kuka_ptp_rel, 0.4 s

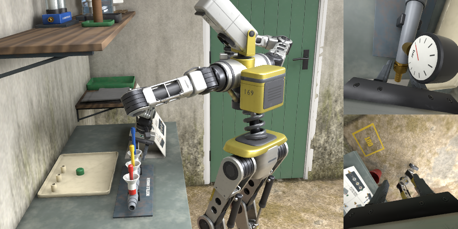R joints 110 69 -89 126 -72 101 106, 327 -261 1088, 0 0 -100, -72 -69 0, 66. L joints 60 80 -94 124 50 -72 16, 320 373 828, 13 23 -96, 62 74 26, 46. Torso joints 436. Base. Camera -946 1242 1529, 72 -62 -32, -66 -75 -3

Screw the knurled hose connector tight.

R: PTP_REL {A1 -0.02, A2 0.04, A3 -0.01, A4 0.06, A5 -0.03, A6 -0.03, A7 0.01}
L: PTP_REL {A1 -8.18, A2 -14.86, A3 -12.91, A4 2.50, A5 -43.36, A6 -28.77, A7 26.43}
